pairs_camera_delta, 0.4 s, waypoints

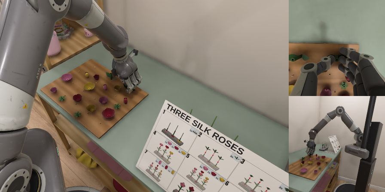R -77 -60 1006, 13 58 80, 76 46 -46, 11, tips 0 -18 176, 30 17 178, 0 16 178, -30 16 178. Camera 764, 3 -67 -74

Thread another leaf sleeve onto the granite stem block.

position x=+0 y=+2 z=+2 rotation rx=+0.0 ry=+0.0 rz=+0.0 grip=-11 thumb thumb_x=+0 thumb_y=+3 thumb_z=-1 index index_x=+0 index_y=-2 index_z=+0 middle middle_x=+0 middle_y=-3 middle_z=-1 ring ring_x=+0 ring_y=-2 ring_z=+0
